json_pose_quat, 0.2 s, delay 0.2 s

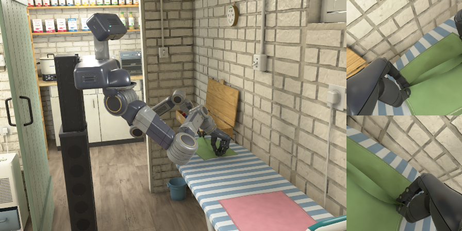R 537 -91 64, 1 0 -100, 100 8 1, 0, tips 16 30 124, 24 43 123, 6 44 124, -10 41 57, -22 41 52. L 516 102 92, 1 -13 -99, -100 2 -1, 0, tips 14 -33 123, 18 -46 124, 6 -49 122, -10 -43 56, -22 -42 51. Base. Camera -8 -1461 651, 22 94 -26, 97 -24 -3
{"right": {"position": [0.537, -0.091, 0.064], "rotation": [0.002, 0.678, 0.735, 0.005], "gripper": 0.000, "thumb": [0.016, 0.030, 0.124], "index": [0.024, 0.043, 0.123], "middle": [0.006, 0.044, 0.124], "ring": [-0.010, 0.041, 0.057], "little": [-0.022, 0.041, 0.052]}, "left": {"position": [0.516, 0.102, 0.092], "rotation": [0.044, 0.698, -0.713, 0.050], "gripper": 0.000, "thumb": [0.014, -0.033, 0.123], "index": [0.018, -0.046, 0.124], "middle": [0.006, -0.049, 0.122], "ring": [-0.010, -0.043, 0.056], "little": [-0.022, -0.042, 0.051]}, "base": [0.000, 0.000, 0.000]}

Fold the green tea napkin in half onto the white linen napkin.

{"right": {"position": [0.535, -0.090, 0.074], "rotation": [0.002, 0.678, 0.735, 0.004], "thumb": [0.019, 0.057, 0.114], "index": [0.019, 0.034, 0.119], "middle": [0.005, 0.033, 0.118], "ring": [-0.010, 0.043, 0.056], "little": [-0.022, 0.042, 0.051]}, "left": {"position": [0.516, 0.103, 0.103], "thumb": [0.017, -0.050, 0.117], "index": [0.019, -0.036, 0.119], "middle": [0.005, -0.046, 0.120], "little": [-0.021, -0.042, 0.051]}}
